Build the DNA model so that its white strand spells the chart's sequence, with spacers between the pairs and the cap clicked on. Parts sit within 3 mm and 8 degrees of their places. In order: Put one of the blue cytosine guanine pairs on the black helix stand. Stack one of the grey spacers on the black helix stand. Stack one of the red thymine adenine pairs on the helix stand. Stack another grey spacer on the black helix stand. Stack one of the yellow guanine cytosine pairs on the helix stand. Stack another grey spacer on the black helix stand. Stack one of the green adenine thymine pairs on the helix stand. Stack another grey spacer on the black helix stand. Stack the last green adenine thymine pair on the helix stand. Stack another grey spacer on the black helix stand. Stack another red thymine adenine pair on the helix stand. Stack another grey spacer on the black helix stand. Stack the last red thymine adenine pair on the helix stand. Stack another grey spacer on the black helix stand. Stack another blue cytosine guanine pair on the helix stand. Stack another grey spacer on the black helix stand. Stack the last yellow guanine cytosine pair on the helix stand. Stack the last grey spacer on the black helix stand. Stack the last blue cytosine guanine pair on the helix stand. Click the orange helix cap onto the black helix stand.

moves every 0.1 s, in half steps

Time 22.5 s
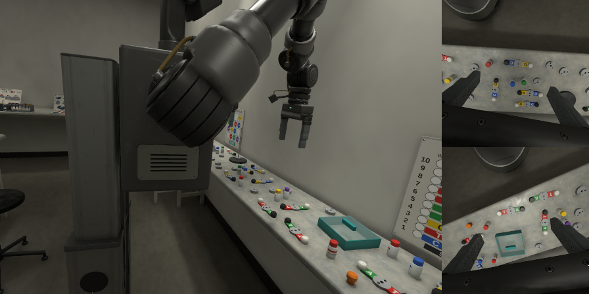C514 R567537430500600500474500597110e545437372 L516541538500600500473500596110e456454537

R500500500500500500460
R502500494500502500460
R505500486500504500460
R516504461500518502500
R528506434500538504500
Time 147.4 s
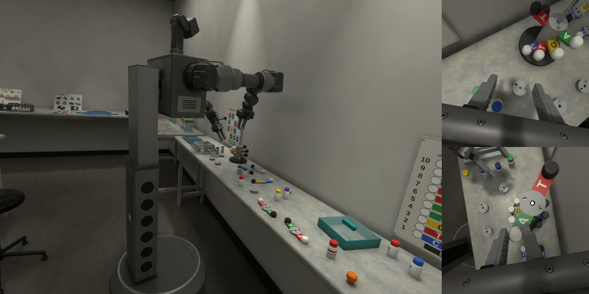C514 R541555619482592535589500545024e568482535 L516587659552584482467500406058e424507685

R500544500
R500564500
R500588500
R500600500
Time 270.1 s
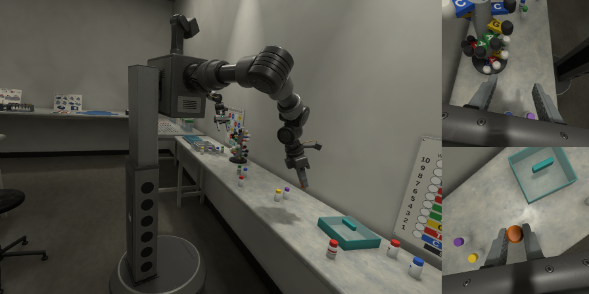C514 R594581452541591501501500400025e537483406 L514569655520574435404500470058e442493683

R479478625500474502500
R479478625500474500500
R479478627500474500500
R477480625500476500500
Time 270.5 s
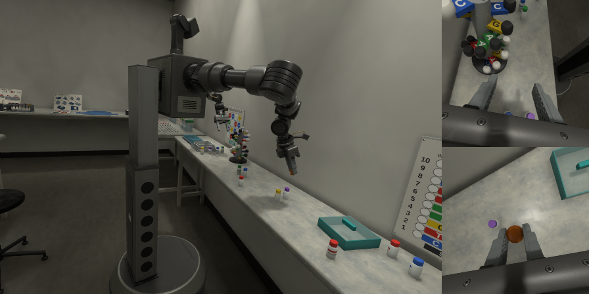C514 R590577476540591507518500402025e547489413 L514569655520574435404500470058e442493683

R475480624500476500500e576532572
R475478624500476500500
R475476624500474500500
R473478624500474502500e576510606
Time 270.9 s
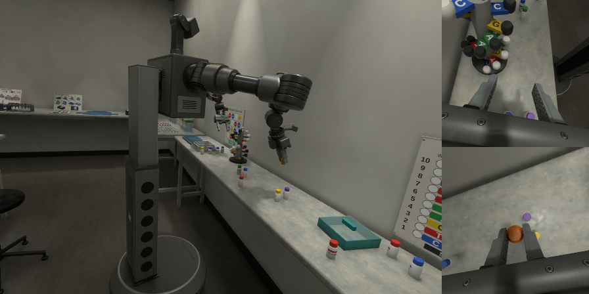C514 R585572500538591514534500406025e561495429 L514569655520574435404500470058e442493683

R471478624500476500500e577490616
R471476622500476500500e571466624
R469476624500474500500e561448633
R469474622500474500500e553438633
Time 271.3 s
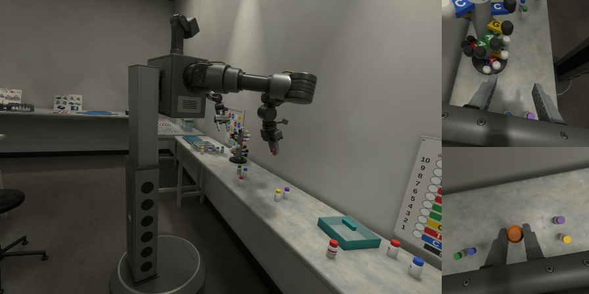C514 R579568523536591520549500413025e575491452 L514569655520574435404500470058e442493683

R469474622500474500500e540428638
R467474620500474502500e525434633
R467474620500474502500
R465474618500476500500
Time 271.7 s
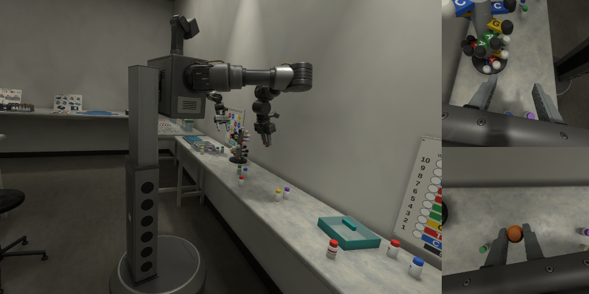C514 R573563546531592525563500422025e581479477 L514569655520574435404500470058e441493684

R465472620500474500500
R463474618500474500500
R463474620502474500500
R463476618502474500500e485480595
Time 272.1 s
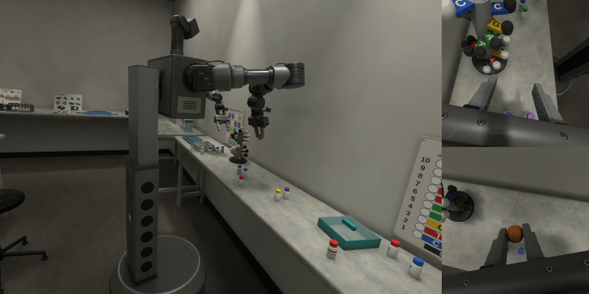C514 R566558569527591530575500434025e580476498 L514569655520574435404500470058e441493684

R463476620502474500500e479484597 L500500500
R463474618500474500500e475482594
R461476618500474500500
R461476618500476500500
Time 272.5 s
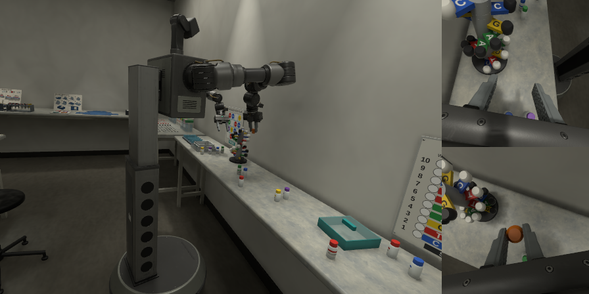C514 R559554592521592534585500448025e576472517 L514569655520574435404500470058e442493683

R459478620502480500500
R459480618502484500500
R458482616502488500500
R462486610
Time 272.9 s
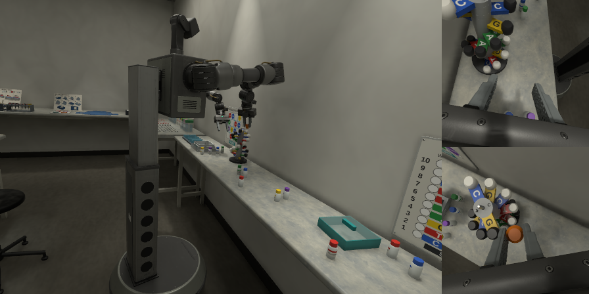C514 R552550614517592536590500457025e567472535 L514569655520574435404500470058e442493683

R465492600500496500500
R470496582
R478500565
R486502543
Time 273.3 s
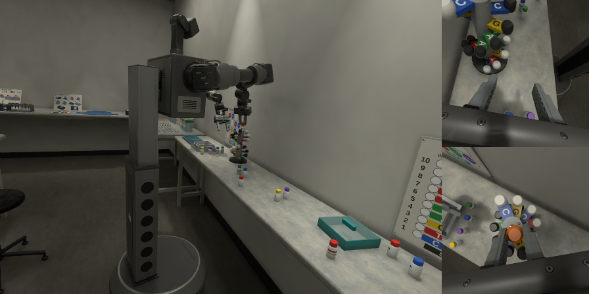C514 R546550630517592536591500458025e557472549 L514569655520574435404500470058e442493683

R491504527
hold
R498502504
hold
hold
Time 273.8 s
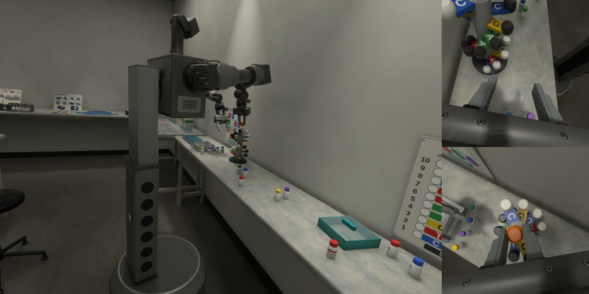C514 R545550632517592537591500458025e555473552 L514569655520574435404500470058e442493683

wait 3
R502498496
hold
hold
R500500500
hold
hold
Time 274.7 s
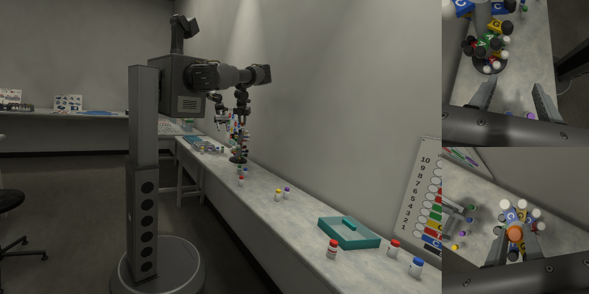C514 R546550632517592537591500458025e555473551 L514569655520574435404500470058e442493683

R500504500
R500508500
R500510498
R500512498
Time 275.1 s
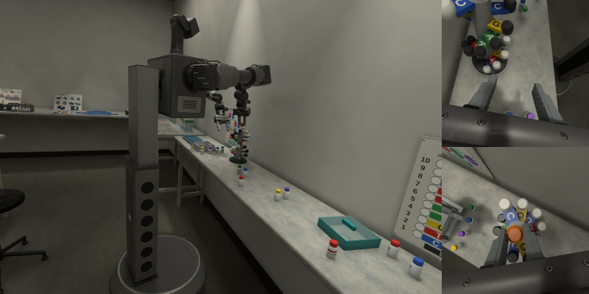C514 R546552632517592537591500458025e555474552 L514569655520574435404500470058e442493683

R500514498
R500516500
R498518500
R500518500
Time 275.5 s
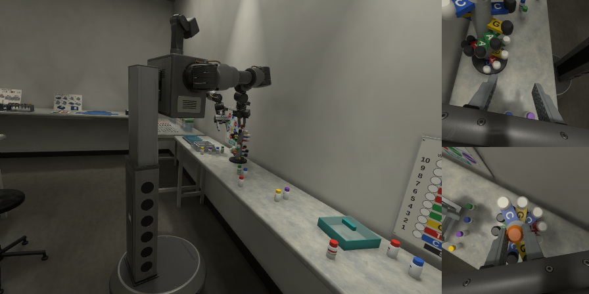C514 R546555632517592536591500458025e555476552 L514569655520574435404500470058e442493683

R500512500
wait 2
R500506500
R500510500500500500500
R500514500
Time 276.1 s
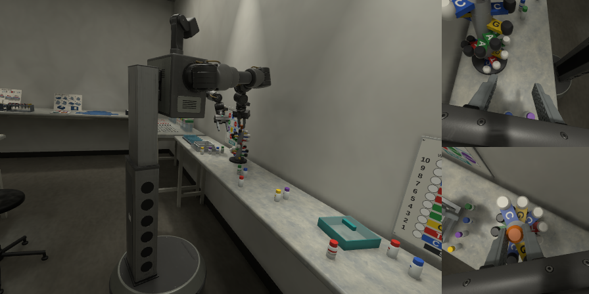C514 R546556632517591537591500458025e555477552 L514569655520574435404500470058e442493683

R500516498
hold
hold
hold
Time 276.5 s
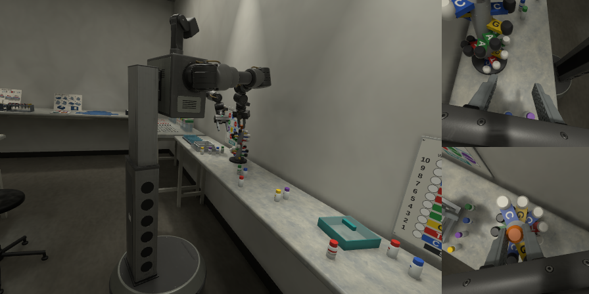C514 R546556632518591537591500458025e555477552 L513569655520574435404500470058e442493683

hold
R502510500
R502504500
R500502500
R500500500
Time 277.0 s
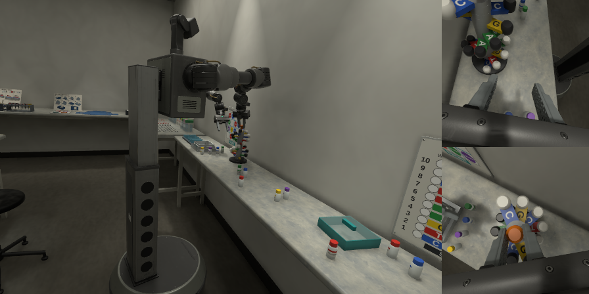C514 R546556632517591536591500458025e555477552 L514569655520574435404500470058e442493683

R500498500
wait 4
R500496500
hold
hold
R500498500
R500500500502500500526
hold
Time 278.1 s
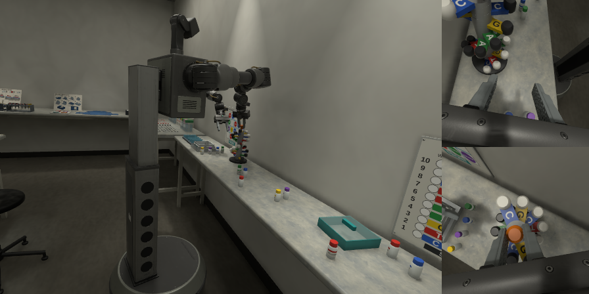C514 R546556632517591537591500458025e555477552 L514569655520574435404500470058e442493683

hold
hold
hold
hold
R500498498
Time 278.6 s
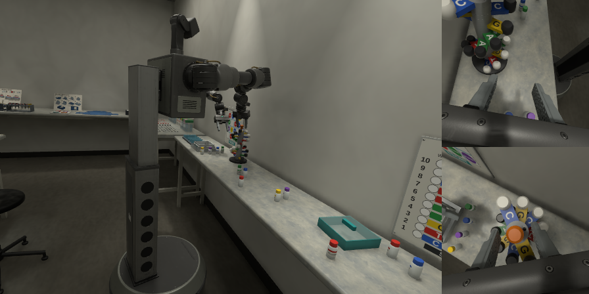C514 R546556632517591537591500458051e555477552 L514569655520574435404500470058e442493683

R498490494
R495476488
R492456472
R487440455
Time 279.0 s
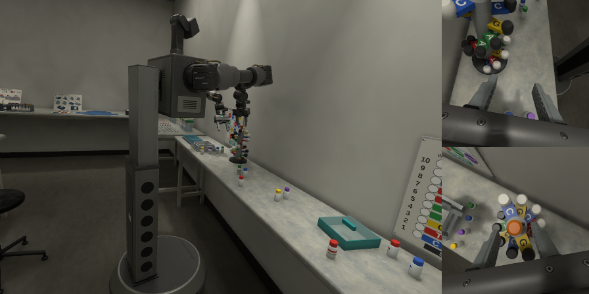C514 R545550629517591537591500458051e556474550 L514569655520574435404500470058e442493683

R486434433
R483436415e527434444
R487450403e527432438
R488464400
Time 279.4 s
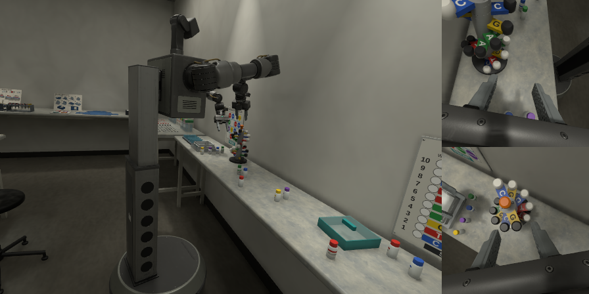C514 R542539613518591538591500458051e562463540 L514569655520574435404500470058e442493683

R491480410e523460445
R494490426e515464453
R495496450e506470470
R496500468
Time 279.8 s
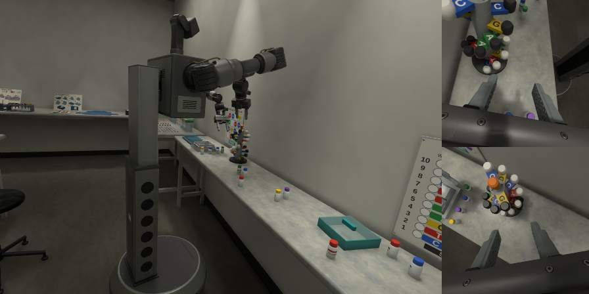C514 R541537601517591538591500458051e565456531 L514569655520574435404500470058e442493683

R497500484
hold
hold
hold
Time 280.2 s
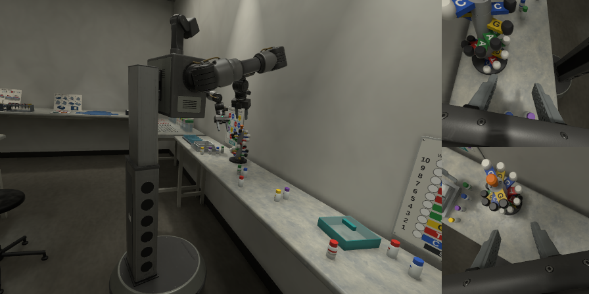C514 R540537599517591537591500458051e566455529 L514569655520574435404500470058e442493683

R500500500
hold
hold
hold
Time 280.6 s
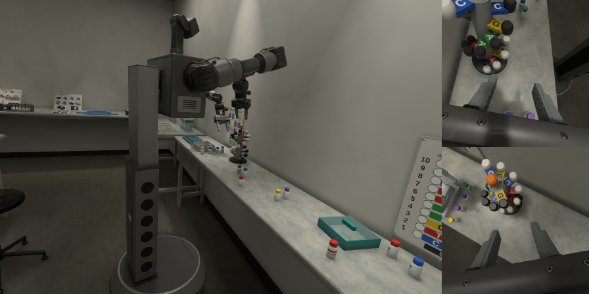C514 R540537599517591537591500458051e565455529 L514569655520574435404500470058e442493683

hold
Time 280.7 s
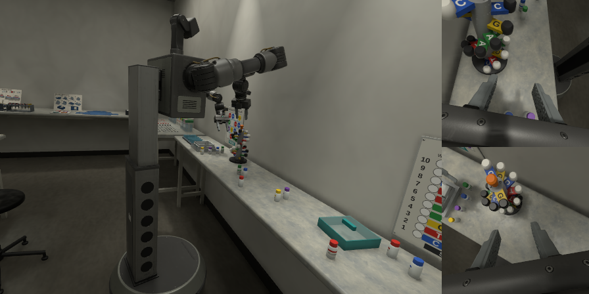C514 R540537599517591537591500458051e565455529 L514569655520574435404500470058e442493683

hold
R500500500
done
